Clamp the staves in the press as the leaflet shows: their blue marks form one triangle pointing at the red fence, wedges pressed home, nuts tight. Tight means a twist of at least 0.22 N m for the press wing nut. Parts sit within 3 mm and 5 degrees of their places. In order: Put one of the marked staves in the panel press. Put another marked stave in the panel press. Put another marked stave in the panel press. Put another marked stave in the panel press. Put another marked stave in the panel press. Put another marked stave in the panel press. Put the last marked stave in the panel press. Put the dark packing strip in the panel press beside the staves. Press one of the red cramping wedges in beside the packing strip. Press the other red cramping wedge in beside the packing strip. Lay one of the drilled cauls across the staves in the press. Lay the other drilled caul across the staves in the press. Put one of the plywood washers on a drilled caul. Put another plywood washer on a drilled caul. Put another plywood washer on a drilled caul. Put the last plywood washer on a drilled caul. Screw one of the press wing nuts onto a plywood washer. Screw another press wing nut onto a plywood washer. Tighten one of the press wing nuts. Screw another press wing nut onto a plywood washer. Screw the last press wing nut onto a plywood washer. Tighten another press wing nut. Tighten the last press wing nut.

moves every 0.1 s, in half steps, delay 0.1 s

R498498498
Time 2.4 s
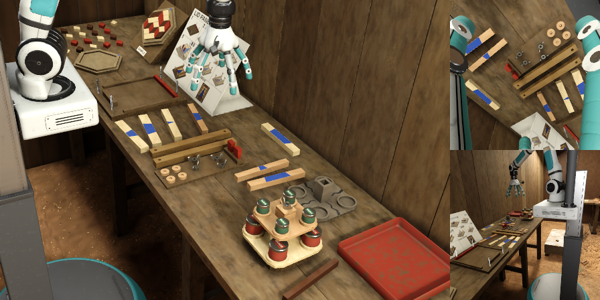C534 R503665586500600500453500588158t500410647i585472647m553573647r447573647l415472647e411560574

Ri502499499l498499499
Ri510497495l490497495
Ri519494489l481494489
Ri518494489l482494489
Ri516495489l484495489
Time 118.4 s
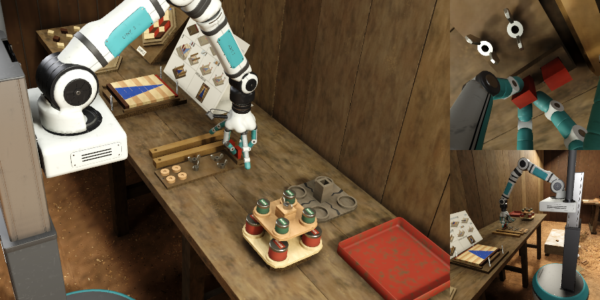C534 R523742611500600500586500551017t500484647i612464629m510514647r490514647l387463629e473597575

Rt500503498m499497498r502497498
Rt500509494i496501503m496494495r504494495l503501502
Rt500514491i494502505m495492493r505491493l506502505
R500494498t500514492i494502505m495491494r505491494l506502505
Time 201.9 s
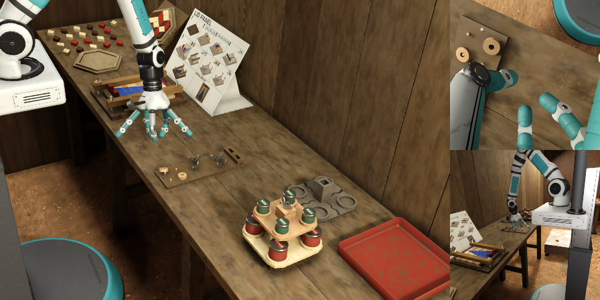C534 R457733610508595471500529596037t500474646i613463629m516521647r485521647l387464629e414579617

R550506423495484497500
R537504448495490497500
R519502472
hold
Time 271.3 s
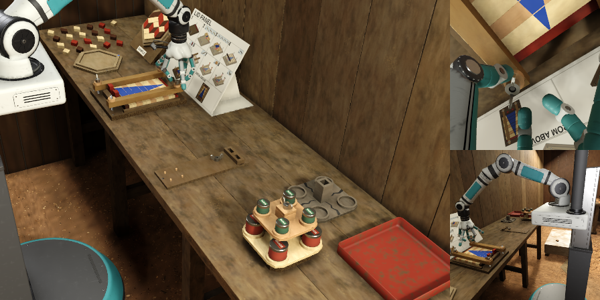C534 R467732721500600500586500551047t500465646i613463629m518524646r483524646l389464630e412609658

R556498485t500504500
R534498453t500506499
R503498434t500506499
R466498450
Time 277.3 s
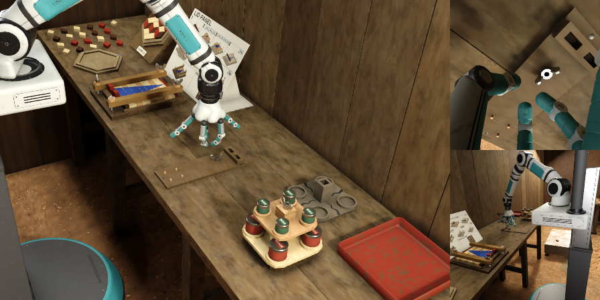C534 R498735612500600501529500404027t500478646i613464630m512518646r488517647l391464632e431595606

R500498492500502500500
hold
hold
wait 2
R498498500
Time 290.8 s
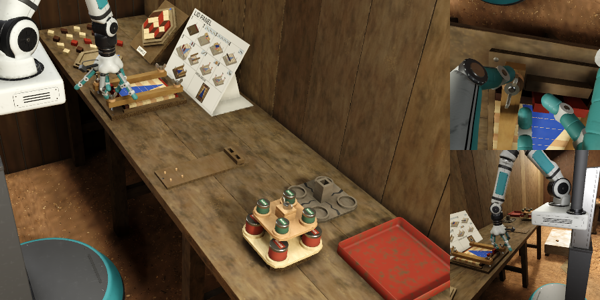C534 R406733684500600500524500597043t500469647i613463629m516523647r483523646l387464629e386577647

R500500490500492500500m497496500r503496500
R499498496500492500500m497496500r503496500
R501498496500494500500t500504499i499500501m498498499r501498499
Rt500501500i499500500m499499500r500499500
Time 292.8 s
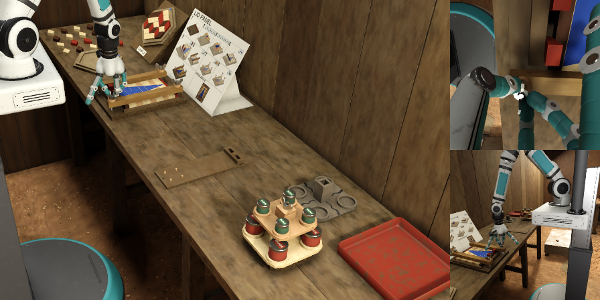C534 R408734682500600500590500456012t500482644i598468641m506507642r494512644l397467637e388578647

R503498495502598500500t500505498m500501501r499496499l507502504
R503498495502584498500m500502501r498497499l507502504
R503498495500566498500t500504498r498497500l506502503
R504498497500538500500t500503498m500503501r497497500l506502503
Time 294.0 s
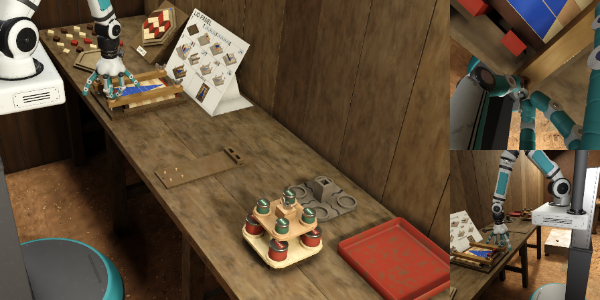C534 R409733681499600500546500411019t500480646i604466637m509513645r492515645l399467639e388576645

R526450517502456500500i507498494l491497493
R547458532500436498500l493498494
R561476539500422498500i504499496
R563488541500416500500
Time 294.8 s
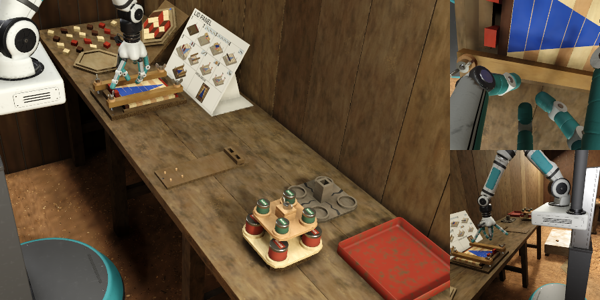C534 R428723694500600500599500487027t500478646i610465632m512517647r487518647l387464629e393578644

R560498535502408498500
R562500537502410500500
R565502538500412500500
R569504539500414498500
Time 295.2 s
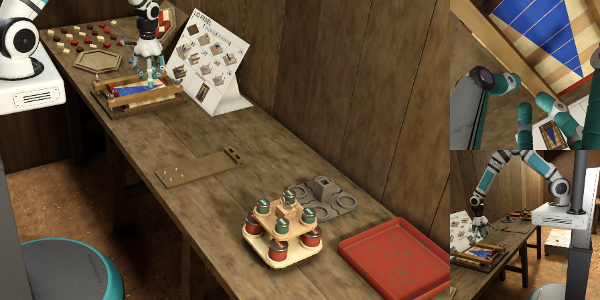C534 R442723703500600500585500552027t500478647i610465632m512517647r487518647l387464629e399585648

R571504541502420498500
R574506543502434500500
R564508536500462500500
R548510527
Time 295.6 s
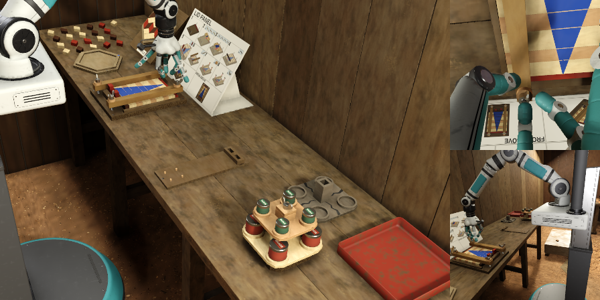C534 R457724712500600500543500590027t500478646i610465632m512517647r487518647l387464629e407595653

R525504513502498498500
R509498502
hold
hold
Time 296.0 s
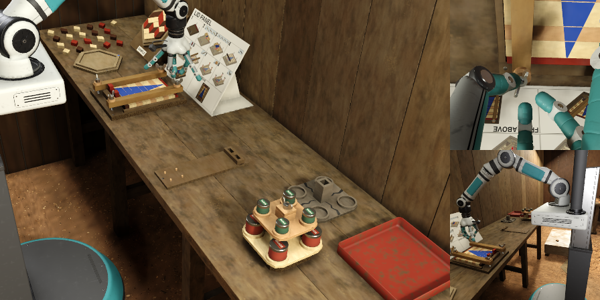C534 R464726716500600500537500593027t500478646i610465632m512517647r487518647l387464629e410601655

R500516498t500502500i503499497m499499500r501498500
R498532498t500502499i502499498m498498499r501498499
R497534496t500506497i500499500m496495497r504495497l504501503
R499526496500504500500t500501500i502499497m499499500r501499500l500499500
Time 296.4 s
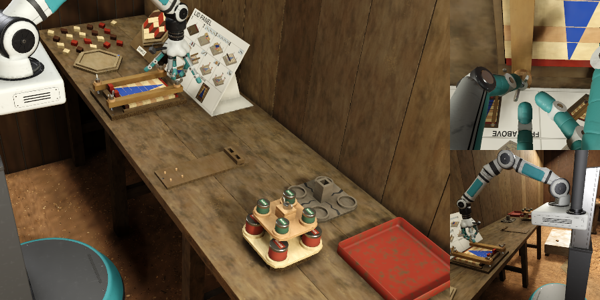C534 R464729716500600500537500593024t500480646i610465632m512516647r488517647l387464629e411603656

R502514498500528500500t500503499i501499498m498498499r502497499l501500501
R502502500500556500500t500505498i498501501m497496498r503496498l506502505
R502498500502580500500t500498501i504499496m501502501r499501501l499500499
R502498500502594500500i504499497
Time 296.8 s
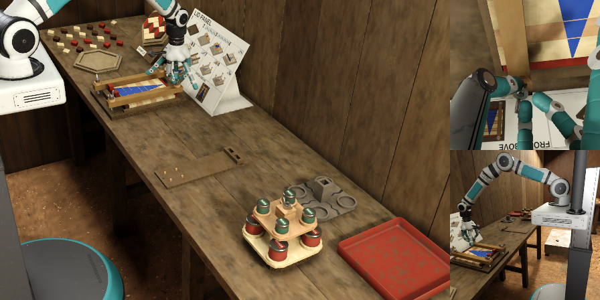C534 R464733716500600499556501583017t500483645i607465634m509513645r491514645l390464631e412606657

R502496502500598500500t500498502r495501502
R502498500500600500500t500499501i504499496
R504498499500600500500i503499497r494500502
R504498499502600500500r493500501
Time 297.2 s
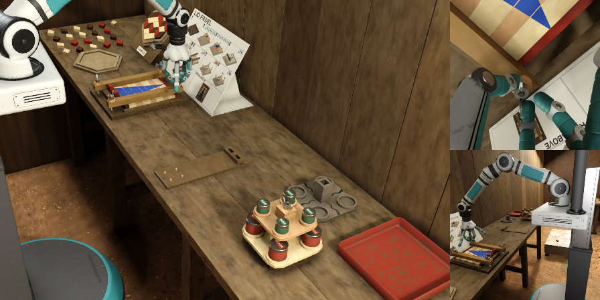C534 R465733716500600499596500527022t500480647i611464631m511516646r493516646l388463629e412606657

R504498497502600500500r492500501
R504498497500598500500r491500502
R504498497500586500500t500501500
R504498497502566498500r490499502
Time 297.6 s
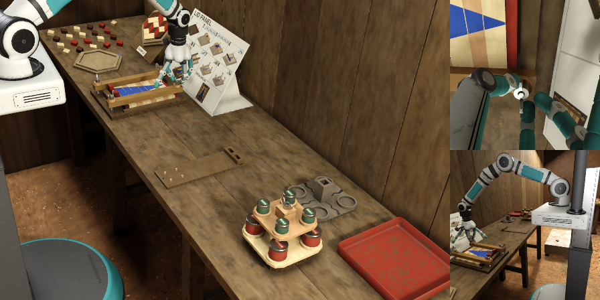C534 R466733716499600499586500449023t500480647i613463629m511516646r492517646l387463629e413607657

R502498498502538498500
Rr489498502
R502498500500504500500t500501499
Rr488497501
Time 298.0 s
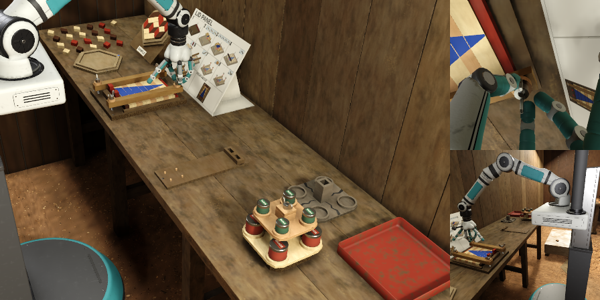C534 R466733716500600500572500431023t500480647i612463629m511516646r492518646l387463629e413607657

Rt500502499r488496501
Ri501501500
Rr488495500
R500498500500498500500t500501499m502502500r487496500
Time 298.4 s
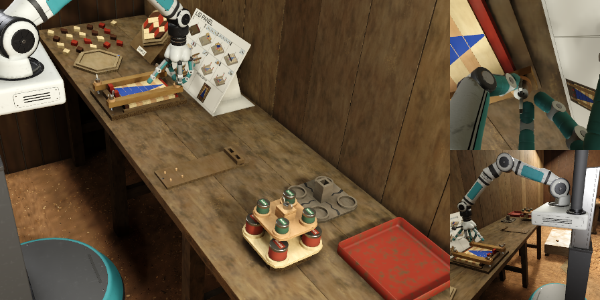C534 R466733716500600500572500431024t500479647i613463629m511516646r490518647l387463629e413607657

R500498500500474500500t500500499r486496500
R498494500502454500500i501499499
R494476503502466500500r488497500
R489458508500484500500
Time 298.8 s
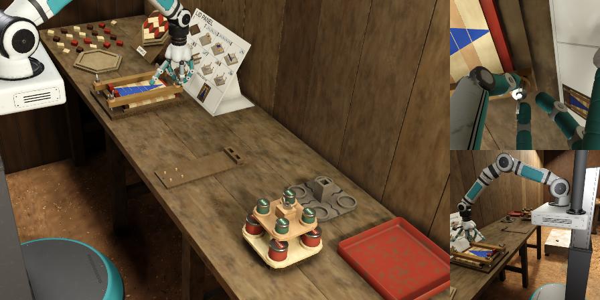C534 R466733717500600500585500448028t500479646i612464630m513518646r484517647l387463629e412606656

R477452527500478500500
R464460546500460500500t500499500r497494498
R460476555500440500500r507499499
R463494552498424500500r509501500
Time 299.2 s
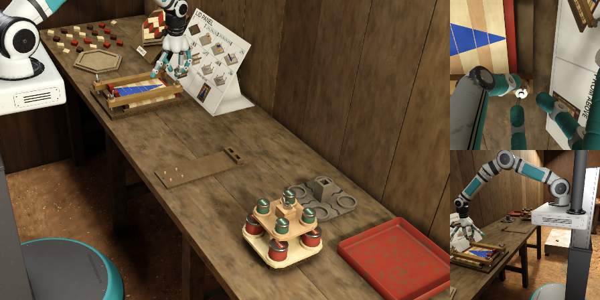C534 R461724724500600501595500469031t500479646i613463629m513518646r476515647l387463629e408604659

R467502549500416500500r509503500
R468502547500414500500r505502500
R468500543500414500500r503501500
R468500545500416500500
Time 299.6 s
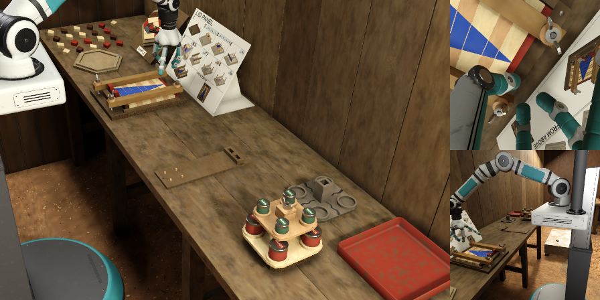C534 R455725734500600500598500522028t500478646i613463629m513518646r486517647l387463629e405607663

R468502545502422500500
R468502545502430500500
R473500538500446500500
R479498529500466500500
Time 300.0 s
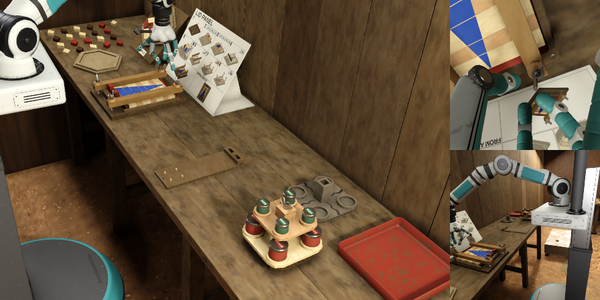C534 R448726744500600500569500572028t500478646i613463629m513518646r487518647l387463629e402612668

R488498513500484500500
hold
hold
hold
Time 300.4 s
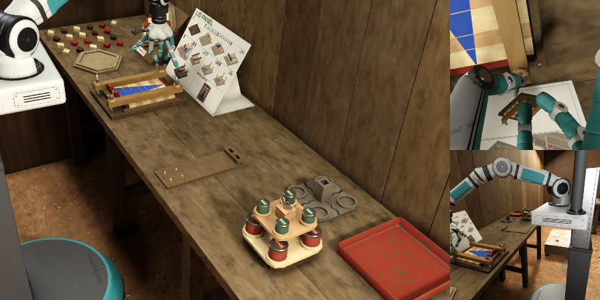C534 R445726748500600499556500583028t500478646i613463629m513518646r487518647l387463629e400615670

R500498498
R500500498t500501501m499499500r501498500
R500514498t500501500i499500500r501499500
R499530496500502500500t500505498i498501502m497496498r503496498l502501502
R499534496t500501500i500501500m500499500r501499500l499500500
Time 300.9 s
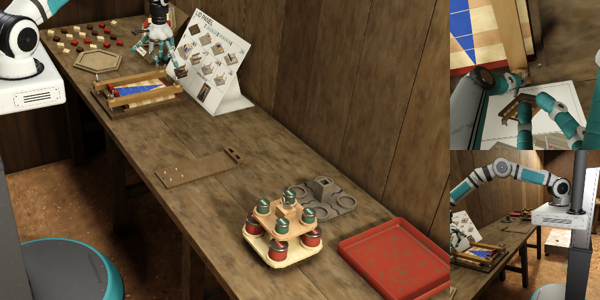C534 R445727748500600500557500582026t500479647i613463629m512517647r488517647l387463629e401616670

R500526498502506500500t500504498i499500501m498497498r503497498l501500501
R500514498502526500500t500499501i501500499m501501501r500501501l499500499
R502504498500550500500t500501499i500499500m499499499r501499499l501500500
R504496499500570500500t500504498i496501503m498497498r502496498l501500501
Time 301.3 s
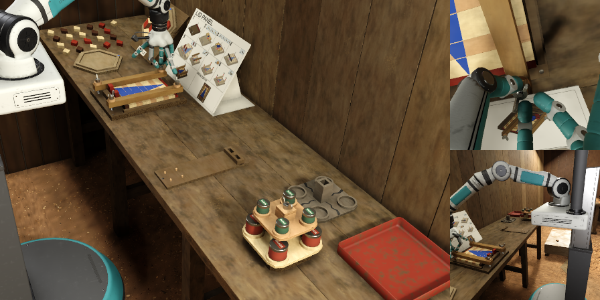C534 R445734748500600500564500577020t500482645i612464630m511515645r490514646l389464631e401620671

R504496499502582500500t500499501i500500499m500500501r499501501l497499497
R502496500502588500500t500501500i501500500m500501501r499499500l497499497
R502496500500590500500t500505498i499501501m499499500r499496499l499500499
R502498500500590500500t500507497i496501503m498497498r500494498l504501503
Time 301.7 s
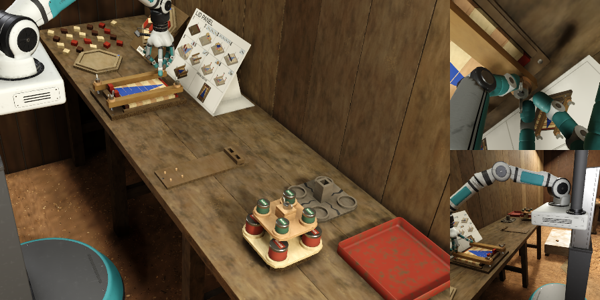C534 R447733748500600500598500522022t500480647i612464630m511515646r493516646l390464631e402621671

R504498499502590500500t500506497i494502505r499495498l506502505
R504496497502590500500t500504498i494502505m500500499r498496499l505502504
R504496497502590500500t500503498i495502504m501501500r498497499
R504496497500590500500i495502504m501502501l499500499
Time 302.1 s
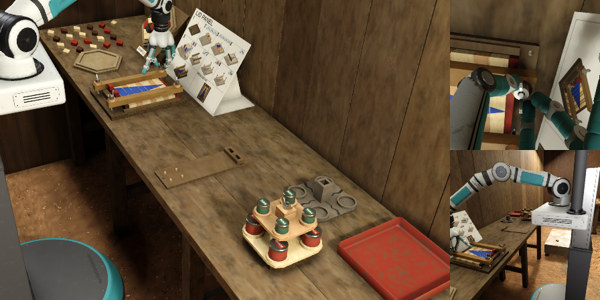C534 R447734748500600500590500457019t500480646i605466635m509513644r494516645l398467639e402620671

R504496497500588500500t500504498i495502504m500500501r498496499
R504496497502576498500t500506497i494502504m499498499r498494498l497499498
R504496497502558498500t500507497i493502504m498497499r499493498l498499499
R504496497500534500500i494502504r498493498l499499499
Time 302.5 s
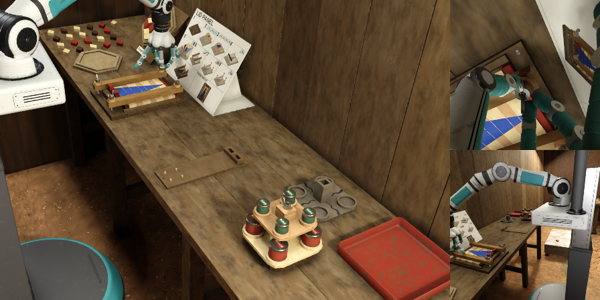C534 R447734747500600500556500417020t500480646i599467639m510513645r495517645l400468640e402620671

Ri494502504l501500500
Rt500506497i494502503m499500499l501500501
R504496499502502498500i496501502m500501500r496494499l503501502
Rt500505498i498501501l504502503
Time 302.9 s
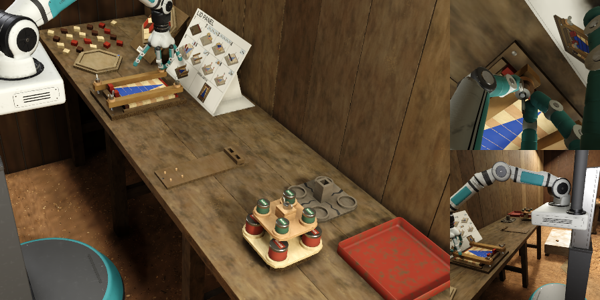C534 R447734747499600500544500410018t500481646i592470644m509511644r496517645l400467640e402620671

Rl502501501
R506496499500496500500t500504498m500501500r497495499
R504496499500474500500t500498500i506498497m504506502r493500501l496498497
R504492499502454498500t500486501i513496492m511516503r485510502l490496492
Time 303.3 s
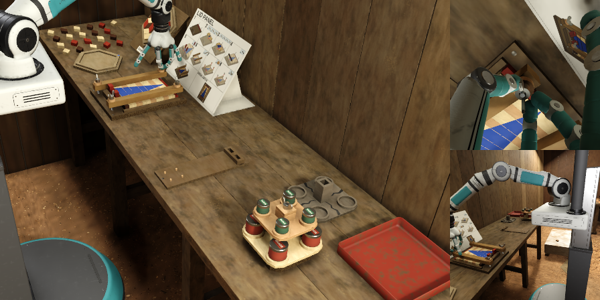C534 R447734747499600500545500411019t500481646i590471645m509512644r496517645l403469642e402620671

R500476492502464498500t500479501i518494488m515521503r484516502l489496491
R492458479t500479500i516495488m512518501r484517501l489497491
R472452452500500500500t500488500i511496491l492498493
R451456428500504500500
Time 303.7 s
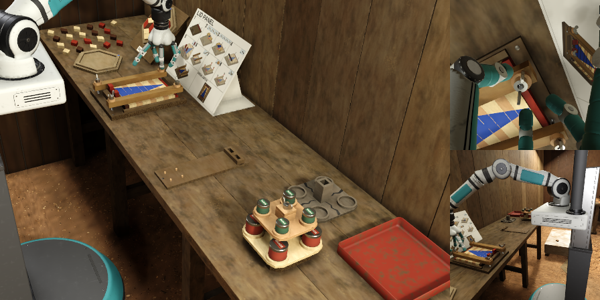C534 R447729746500600500564500423058t500462647i607465634m522530647r480529647l392465633e402615669

R426460425500508500500r498502500
R405462433498510500500
R395464441498510500500i501500499
R395464445500512502500
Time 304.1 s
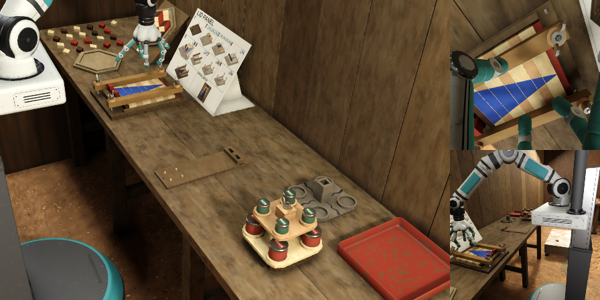C534 R432721731501600500560500420070t500457647i612463630m525535647r475535646l388464629e394594661

R394462447500514502500
R394462449498514500500
R392464450498512500500
R392464450498512502500
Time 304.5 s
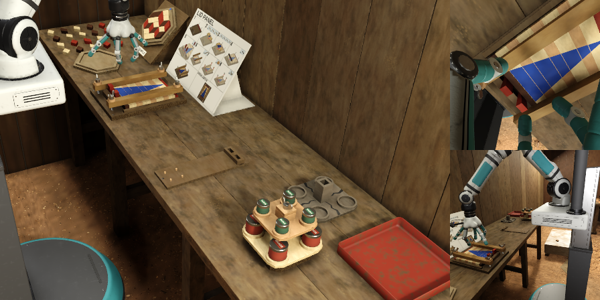C534 R410713720501600501552500414070t500457647i613463629m525535647r475535646l388464629e381579652

R397466453498510502500
R408468457500508502500
R428474467500506502500
R451482477498504500500
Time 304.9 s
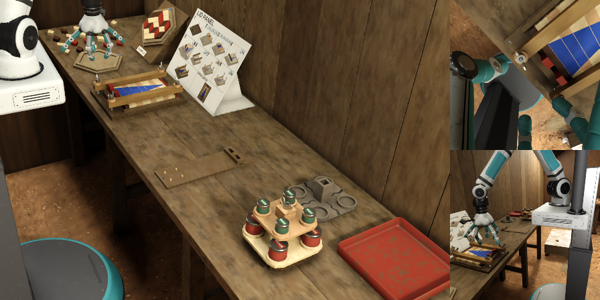C534 R388706711501600501545500411070t500457647i613463629m525535647r475535646l388464629e370570642

R475492487498502500500
hold
hold
hold
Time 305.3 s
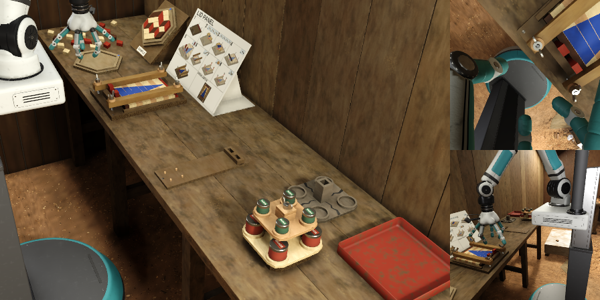C534 R381704708501600500543500410070t500457647i613463629m525535647r475535646l388464629e367567638

R500498498
hold
hold
hold
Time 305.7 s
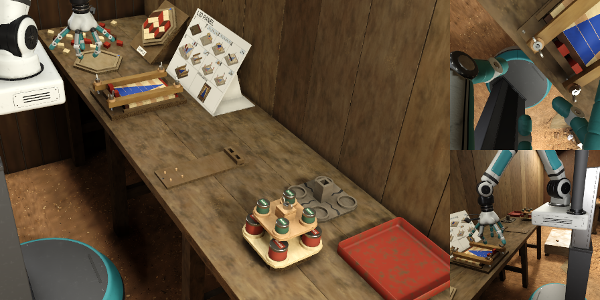C534 R381704708500600500543500410070t500457647i613463629m525535647r475535646l388464629e367568639

hold
hold
hold
hold
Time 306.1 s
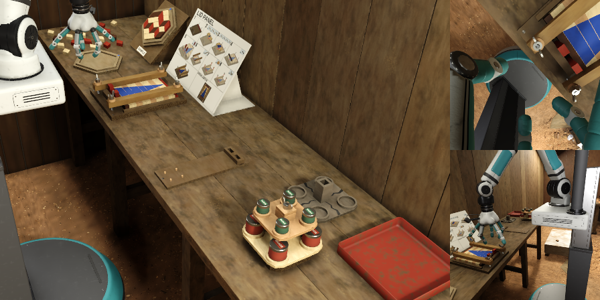C534 R381704708500600500543500410070t500457647i613463629m525535647r475535646l388464629e367568639

done
